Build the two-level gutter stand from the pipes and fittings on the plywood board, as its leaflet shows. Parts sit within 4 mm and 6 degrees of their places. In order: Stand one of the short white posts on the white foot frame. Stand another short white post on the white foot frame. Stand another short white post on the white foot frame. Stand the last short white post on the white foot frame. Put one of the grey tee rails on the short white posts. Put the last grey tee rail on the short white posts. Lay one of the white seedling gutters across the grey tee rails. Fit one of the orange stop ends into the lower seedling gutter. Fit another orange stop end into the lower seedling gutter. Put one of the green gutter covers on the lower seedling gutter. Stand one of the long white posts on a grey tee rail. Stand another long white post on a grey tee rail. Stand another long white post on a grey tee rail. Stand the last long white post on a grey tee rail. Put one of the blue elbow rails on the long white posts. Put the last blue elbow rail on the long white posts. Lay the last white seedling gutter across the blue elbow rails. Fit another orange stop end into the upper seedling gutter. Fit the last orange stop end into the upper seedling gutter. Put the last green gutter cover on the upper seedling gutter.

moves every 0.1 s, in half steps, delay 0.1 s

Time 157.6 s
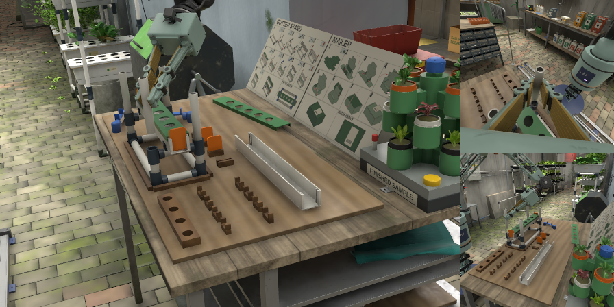C523 R443599567465556425409501542020e391478581

R498530500
R500512500
hold
R500500500
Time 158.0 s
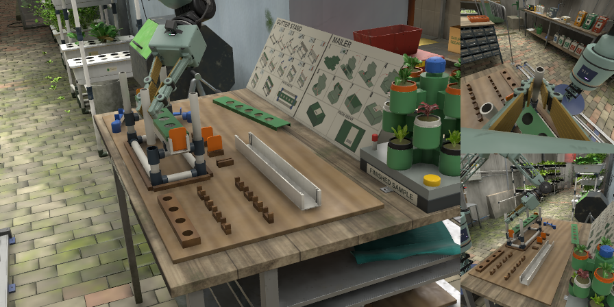C523 R443605567465557425409500542020e394482583

hold
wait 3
R500502500
R500508502
R500510502
